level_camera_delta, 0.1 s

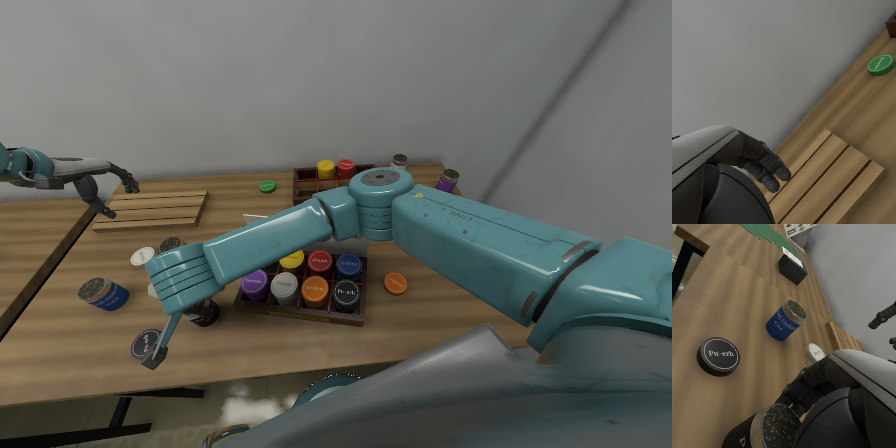R -282 449 149, 0 100 0, -91 0 41, 45, tips 16 17 124, 21 77 125, 4 78 125. L -500 373 368, 0 100 0, -4 0 -100, 65, tips 15 -7 125, 22 -87 125, 4 -86 125. Base. Head -20 51. Camera 516, 0 78 62, 100 0 0

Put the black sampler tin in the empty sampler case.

R500485500500500500485t500512498i500492499m500495499 L500500500500500500501t500500500m500500500 B500500500
